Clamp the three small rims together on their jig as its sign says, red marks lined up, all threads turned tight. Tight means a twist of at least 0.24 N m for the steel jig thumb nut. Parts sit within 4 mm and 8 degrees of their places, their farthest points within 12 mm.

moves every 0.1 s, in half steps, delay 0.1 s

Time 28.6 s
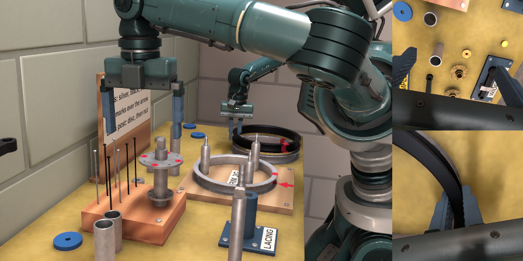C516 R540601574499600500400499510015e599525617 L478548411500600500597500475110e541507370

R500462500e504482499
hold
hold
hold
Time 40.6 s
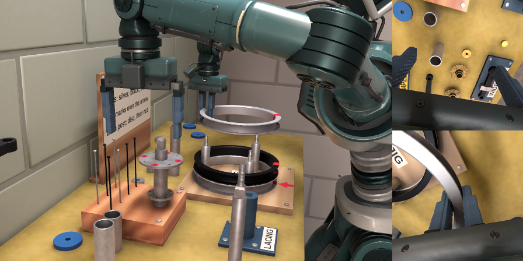C516 R512575533501600500417501555015e559505590 L478548410500600500597500475110e541507370

R509500431498536500500
R511498441498528500500e480482463
R508498465498516498500
hold
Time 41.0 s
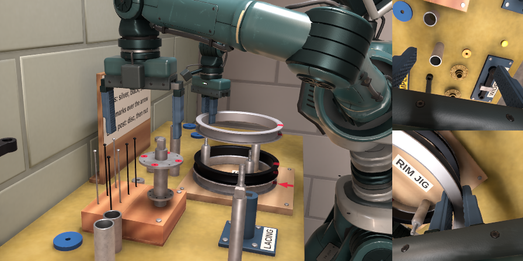C516 R514575521500600500429500571015e555502583 L478548410500600500597500475110e541507370

hold
hold
R500520500498502500500
R498542498
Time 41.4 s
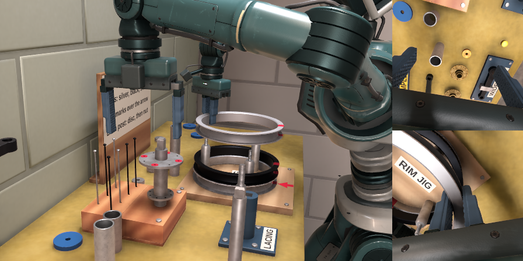C516 R514576521500600500430501572015e554502582 L478548410500600500597500475110e541507370

R498550500
R500544500
R502540500
R502540500
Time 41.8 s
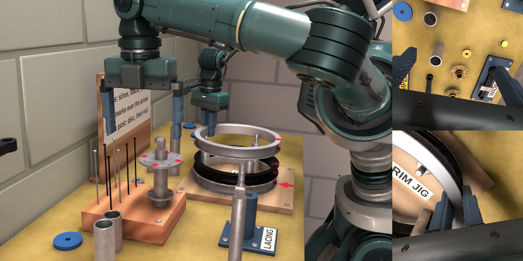C516 R514586521500600500431501572015e552507582 L478548410500600500597500475110e541507370

R500536500
R500532498
R500524500
R500518500
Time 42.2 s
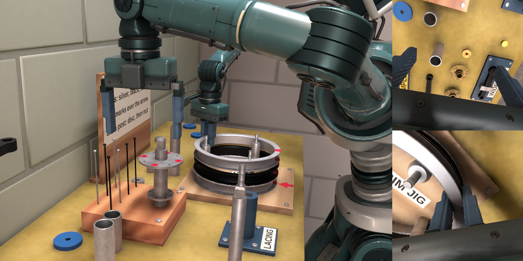C516 R514593521500600500431501572015e550510581 L478548410500600500597500475110e541507370

hold
hold
hold
R500502500500500500540 L479518505498498500469e483508510
R500502500500500500540 L456536511e465508522
